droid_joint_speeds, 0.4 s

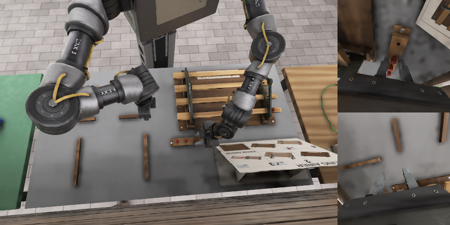R joints 94 41 -117 141 -72 -16 121, 335 -273 148, 0 -1 -100, -91 41 0, 48. L joints 77 -11 -117 49 -46 24 45, 532 -110 46, -17 -39 -91, 92 -40 0, 28. Torso joints 836. Base. Camera 636 -341 920, -31 19 -93, 48 88 2

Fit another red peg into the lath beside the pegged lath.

[0.00, 0.00, 0.00, 0.00, 0.00, 0.00, -0.01, 0.56, -0.01, -0.02, -0.01, -0.04, 0.00, 0.03, -0.01, 0.75, 0.000, 0.000, 0.000, 0.000]
